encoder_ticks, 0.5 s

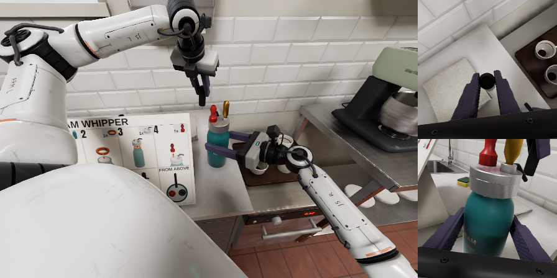R joints 55 -5 -64 66 -70 44 -65, 434 303 1020, -15 97 -21, 99 16 0, 78. L joints 134 70 -115 108 -100 88 57, 506 434 1138, 45 26 -85, 41 -91 -6, 26. Torso joints 390. Base. Head 43 41. Camera 131 57 1366, 55 51 -66, 68 -73 0
2679,1990,1322,2794,1250,2554,1311,78,3569,2848,743,3279,911,3051,2699,26,390,0,0,2048,2534,2519

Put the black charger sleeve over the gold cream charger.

2678,1989,1321,2793,1251,2553,1311,67,3678,2737,831,3328,1092,3209,2710,17,391,0,0,2048,2534,2519
